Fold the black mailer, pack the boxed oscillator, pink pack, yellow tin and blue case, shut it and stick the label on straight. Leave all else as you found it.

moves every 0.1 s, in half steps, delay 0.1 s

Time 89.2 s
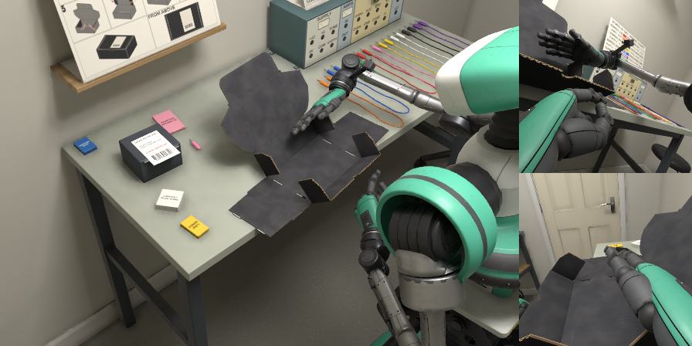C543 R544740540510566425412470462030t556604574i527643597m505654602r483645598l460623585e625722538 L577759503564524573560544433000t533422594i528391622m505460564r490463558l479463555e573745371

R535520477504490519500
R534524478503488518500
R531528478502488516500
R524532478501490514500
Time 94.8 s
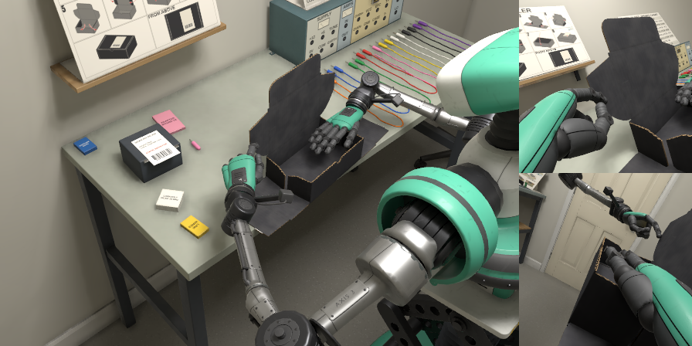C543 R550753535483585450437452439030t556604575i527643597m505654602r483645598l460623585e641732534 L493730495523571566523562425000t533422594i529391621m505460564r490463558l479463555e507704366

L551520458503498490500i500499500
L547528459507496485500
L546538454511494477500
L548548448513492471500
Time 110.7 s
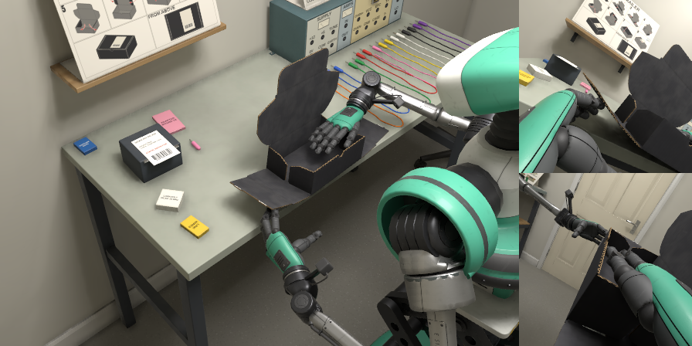C543 R550753536479586453439451437029t555604574i527643597m505654602r483645598l460623585e641733533 L515745471537517591583537459096t515512623i520394624m504394625r487393622l473397603e573734356

Rt499500500
L500498503
Rt501499500
Rt499500500 Li502502500
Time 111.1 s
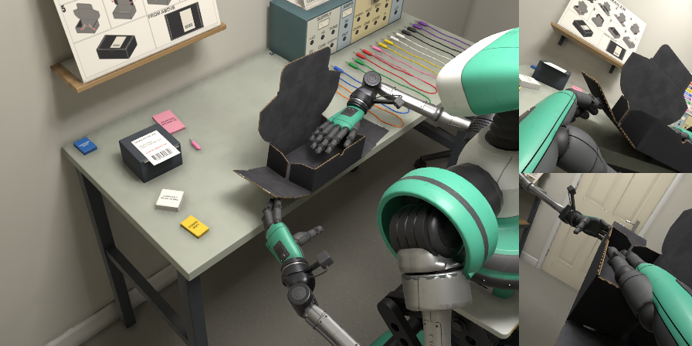C543 R550753536479586453439451438029t554604574i527643597m505654602r483645598l460623585e642733533 L516742472539520590580541456096t515512623i520394624m504394625r487393622l473397603e568733354

Rt498501500 L500500503
Rt499501500
Rt498501500 Li501502501
Rt499500500 Li501504502
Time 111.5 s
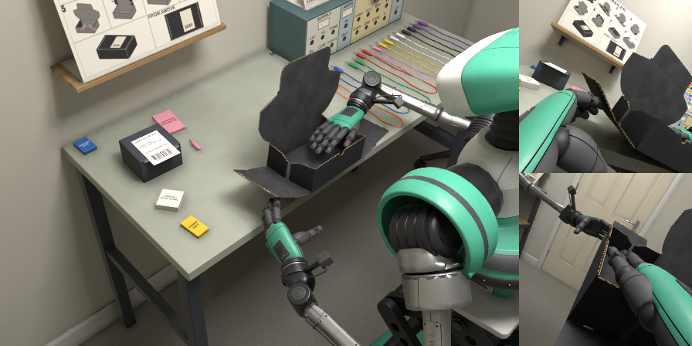C543 R550753536479586453439451438028t554605574i527643597m505654602r483645598l460623585e642733533 L516742472539520590580541456096t515513623i521394623m504394625r487393622l473397603e568733354

Rt499500500 Li501506502
L498500504500500503500t500497501i500511503m500503500r500502500l500503502
L501490512500506510500t500492501i500508501m500508500r500508500l500504502
L504480522497514520500t500489501m500511500r500511500l500504502
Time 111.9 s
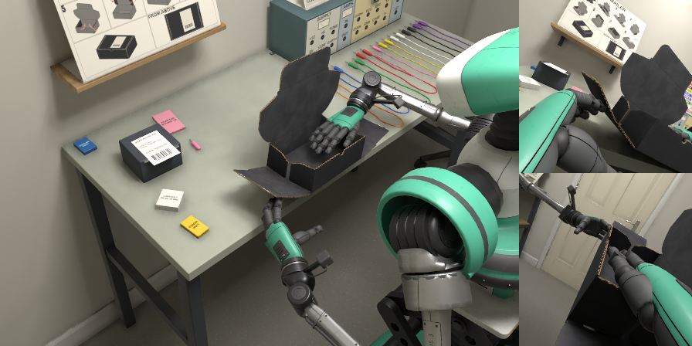C543 R550753536479586453439451438028t553605573i527643597m505654602r483645598l460623585e642733533 L516742472539520590580542456096t515511623i521402626m504396625r487395622l473399604e568733354

Rt500500501 L504476529496518525500t500493501m500505500r500505500
Rt499500501 L502478530495516524500t500496500i501501499m500504500r500504500
Rt497500501 L501486519498510514500t500494501i501502500l500503501
Rt498500501 Lt500488501i501505501m500503500
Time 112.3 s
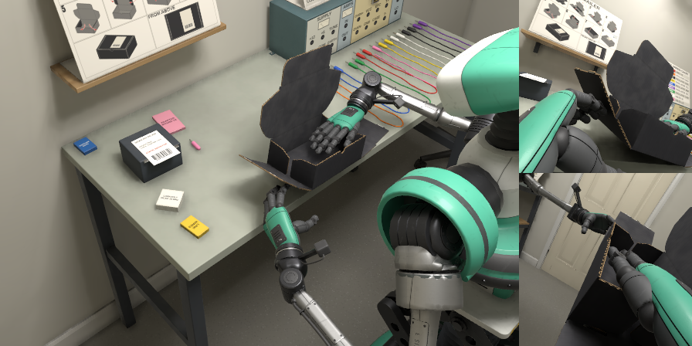C543 R550753536479586453439451438028t553605574i527643597m505654602r483645598l460623585e642733533 L517738477545529585567552447082t515502625i520406625m504404625r487403622l473402605e558733355

L500500503t500500499i501499500m500501500l500502501
Rt501499500 Lt500503499
hold
R498520494 Lt500503500i501497499
